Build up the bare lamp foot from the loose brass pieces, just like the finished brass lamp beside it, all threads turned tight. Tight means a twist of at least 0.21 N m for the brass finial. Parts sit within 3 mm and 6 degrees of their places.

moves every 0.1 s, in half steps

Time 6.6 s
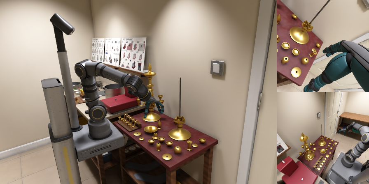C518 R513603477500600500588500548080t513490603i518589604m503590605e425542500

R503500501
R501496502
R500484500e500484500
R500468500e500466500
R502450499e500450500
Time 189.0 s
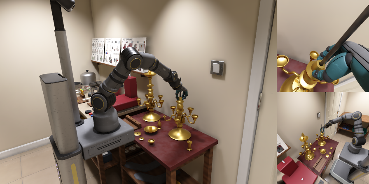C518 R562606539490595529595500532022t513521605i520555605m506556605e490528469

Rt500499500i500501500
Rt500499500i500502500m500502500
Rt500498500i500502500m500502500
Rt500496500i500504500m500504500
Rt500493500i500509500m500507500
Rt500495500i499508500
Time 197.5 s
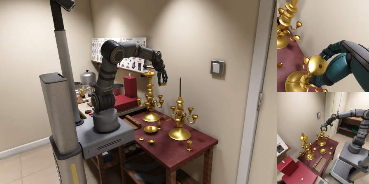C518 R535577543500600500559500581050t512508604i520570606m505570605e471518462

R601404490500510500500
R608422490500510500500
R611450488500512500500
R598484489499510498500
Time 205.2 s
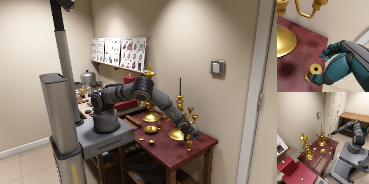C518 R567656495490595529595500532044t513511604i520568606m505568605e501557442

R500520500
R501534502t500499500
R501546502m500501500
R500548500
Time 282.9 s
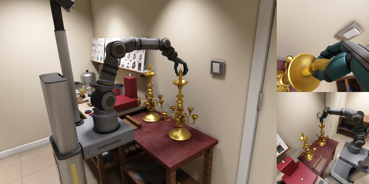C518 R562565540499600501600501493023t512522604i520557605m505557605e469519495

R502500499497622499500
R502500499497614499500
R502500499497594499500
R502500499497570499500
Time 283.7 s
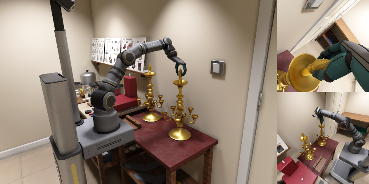C518 R562565540500600500566500425023t512522604i520557605m505557605e480533512

R501500497
hold
hold
Rt503512497i499494499m500495499
R502500499500496500500t501504499i500498499m500498499
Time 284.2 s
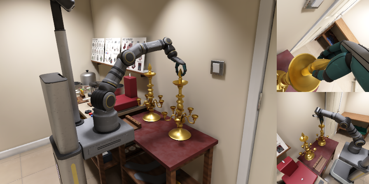C518 R562565540500600500566500425023t513522604i520557605m505557605e480533512

R502500499500482500500t500499500i500501500m500501500
R502500499500462500500
R501498497500434500500t500499500i500502500m500502500
R501498497500408500500t500498500i500503500m500503500
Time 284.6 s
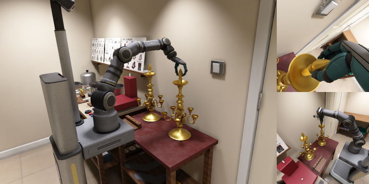C518 R562566540500600499584500446027t513519605i520559605m505559605e476528508

R501498497502390499500t499496500i500504500m500505500
R501498497503380501500t499496500m500503500
R502498499503376501500t500497500
R502498499502376499500
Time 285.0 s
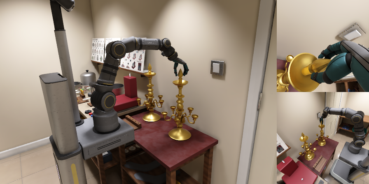C518 R562566540499600500599501517034t512515605i520563605m505563605e469519494

R502498499502376499500
R503498498502376499500
R504496500503374501500
R504498500503374501500
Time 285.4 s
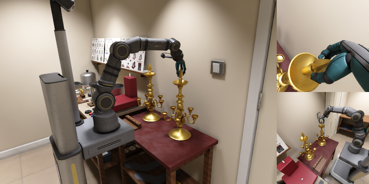C518 R562565540500600499559501580035t512515605i520563605m505563605e475519488

R503498501503378501500
R502498499503386501500
R502500499504408502500
R501500497502430503500
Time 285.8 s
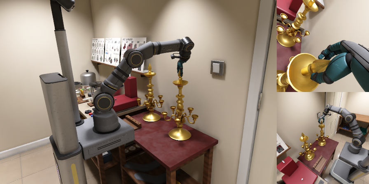C518 R562565540500600500498500600035t512515605i520563605m505563605e491530488

R501502497501460502500
R501500497
hold
hold
hold
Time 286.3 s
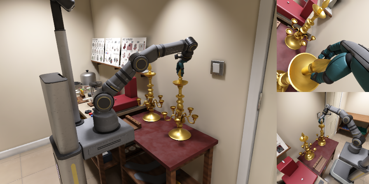C518 R562565539500600500486500599035t512515605i520563605m505563605e497536489

Rt500504500i500498500m500498500
Rt500509500i500492500m500492500
Rt500503500i500498500m500499500
R500500500500502500500t501507499i500497500m500497500
R500500500500506500500t501513497i499495499m500495499
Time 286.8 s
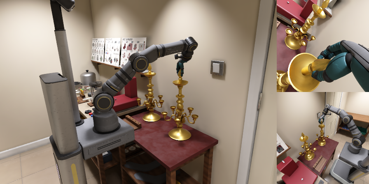C518 R562565540500600500486500599026t513520605i520559605m505559605e497535489

R500500500500510500500t502517495i499492498m500493497
R500500500500520500500
R500500500500534500500t502516495i499492498m500493497
R501498502500560500500m500493498
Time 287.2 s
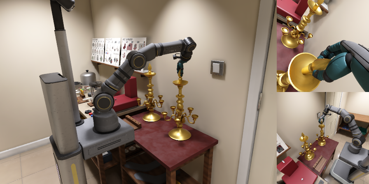C518 R562566539500600500497500600023t513522604i520558605m505558604e493531488

R500498500500588500500
R500500500500610500500
R500500500500620500500
R500500500500622500500
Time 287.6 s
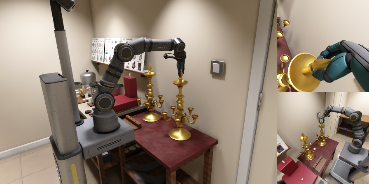C518 R562566539499600500555501583023t512522604i520557605m506557605e478521488

R500500500499624498500
R500500500499624498500
R501500502499624498500
R503500501499624498500
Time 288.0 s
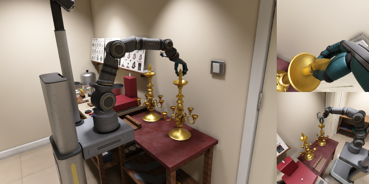C518 R562566539499600501598501522023t512522604i520558605m506558605e469518492

R503498501497626499500
R503498501497622499500e529550590
R503498501497614499500
R502498499497592499500
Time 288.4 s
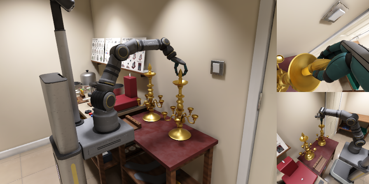C518 R562566540500600501586501450023t512522604i520557605m506557605e474525506

R502500499497570499500
R502500499497540499500
hold
Rt504516496m499493498
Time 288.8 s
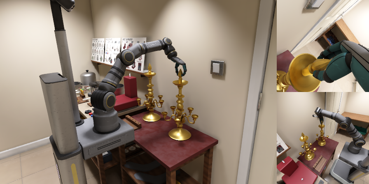C518 R562566540501600500566500425023t511522604i520557605m506557605e479533513

hold
hold
Rt502508498i499496499m500496499
R501498497500496500500t499500500i500499500m501500500
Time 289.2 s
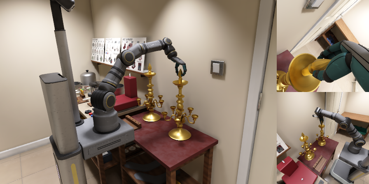C518 R562566540500600500566499425023t512522604i520557605m505557605e480533513

R501498497500482500500t500499500i500501500m501501500
R502498499500462500500t500499500i500502500m500502500
R502498499501434502500t500499500i500503500m500503500
R501500497501410502500t499498500i500503500m500503500
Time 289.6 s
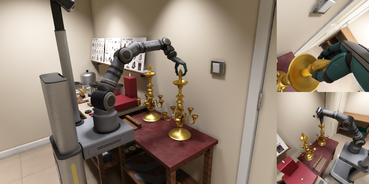C518 R562566540500600500580500440028t512519604i520559605m505560605e475528509

R501500497500390500500t499497500i500503500m500503500
R499500498502380499500t499497499
R499498498502376499500t500498500
R501498497502376499500t501499500
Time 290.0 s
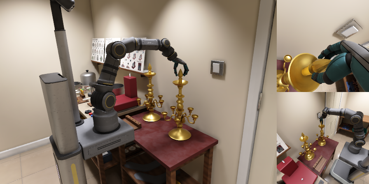C518 R562566540499600500600501507034t511516604i520562605m505562605e469519495

R503498498500376500500i500501500
R503498498500374500500m500501500
R504498500503374501500t501500500
R503498501504374502500
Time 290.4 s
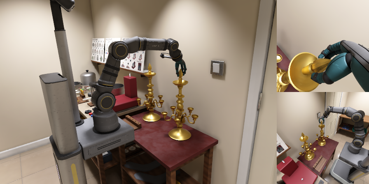C518 R562566539500600498567501574035t512516604i520563605m505563605e475520489

R503498501504378502500
R503498501503386501500
R502500499503406501500
R501500497503430501500
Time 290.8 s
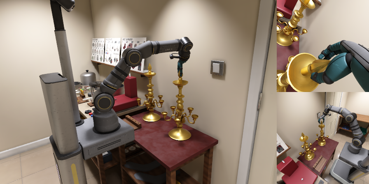C518 R562565540501600499503500600035t513515604i520563605m505563605e491530489

R499500498501460502500
R499500498
hold
hold
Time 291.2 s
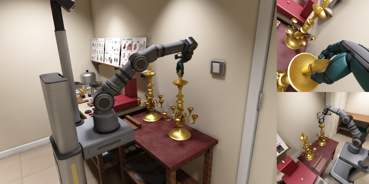C518 R562566540500600500485500599035t513515604i520563605m505563605e497535490

R502500499501500502500
hold
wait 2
Rt500503500i500498500m500498500
Rt500508500i500492500m500492500
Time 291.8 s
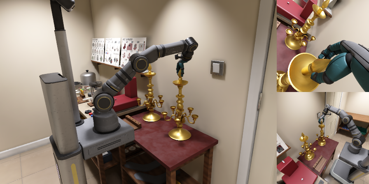C518 R562566540499600500485500599034t513516604i520563605m505563605e497536490

R500498500500502500500t500504500i500496500m500496500
Rt500505499
R500498500500506500500t501510498i499496499m500497499
R500500500500510500500t501516496i499493498m500494498
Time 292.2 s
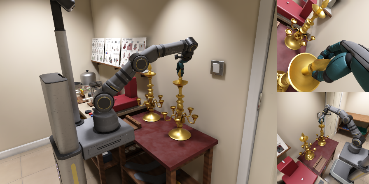C518 R562566540499600500487500599025t513521604i520559605m505559605e497535490

R500498500500520500500
R500498500500532500500t501516496i499492498m500493498
R500498500499560498500t502515496
R500500500499588498500
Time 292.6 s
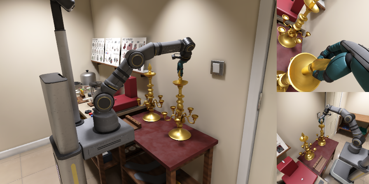C518 R562566539499600500506500600023t512522604i520557605m506557605e491529488

R498500501499610498500
R500500500500620500500
R500500500500624500500
R500500500500624500500
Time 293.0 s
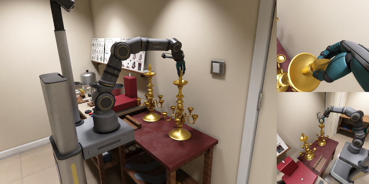C518 R562566539499600500563501578023t511522604i520557605m506557605e474519489

R500500500499624498500
R500500500499624498500
R503500501499626498500t504515496
R503498501499626498500
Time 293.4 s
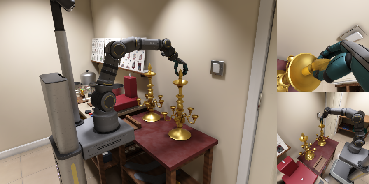C518 R562566539499600501600501503023t511522604i520557605m506557605e469519495

R503498501497622499500
R503498501497614499500
R502500499497594499500
R502500499497570499500
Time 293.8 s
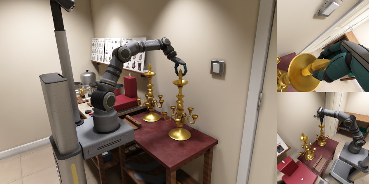C518 R562566540500600501578501438023t512522604i520557605m506557605e476528509

R502500499497540499500
hold
hold
hold
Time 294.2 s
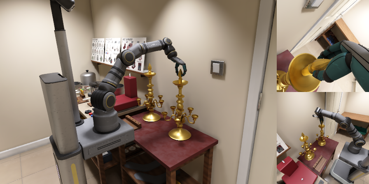C518 R562566540500600500566500425023t512522604i520557605m506557605e480533512

Rt503512497i499495499m499495498
R502498499500494500500t501504499i500498499m500498499
R502498499500482500500t500499500i500501500m500501500
R502498499500462500500t500499500i500501500
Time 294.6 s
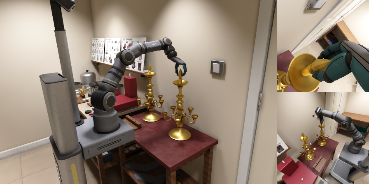C518 R562566540500600500571500429026t512520604i520558605m505558605e479532512

R502498499500434500500t500499500i500502500m500502500
R501498497501410502500t500498500i500503500m500503500
R501500497501390502500t500497500i500504500m500504500
R501500497500380500500t500497500i500502500
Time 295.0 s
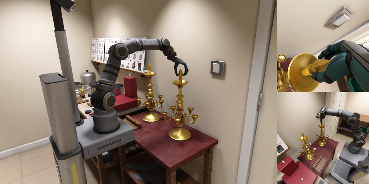C518 R562566540499600500598501478032t512517604i520562605m505562605e472522502

R499500498500376500500
R499498498502376499500i500501500
R502496496503376501500t501499500
R503498498503374501500
